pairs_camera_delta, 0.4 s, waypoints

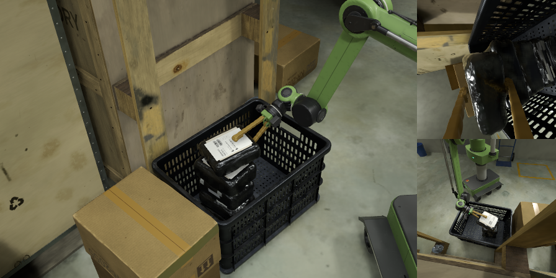R 119 22 1799, -72 68 -7, 39 50 77, 86. Camera 1614, -6 -73 -68

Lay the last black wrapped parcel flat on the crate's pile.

position x=+0 y=+6 z=+5 rotation rx=+0.3 ry=+0.1 rz=-0.2 grip=+8
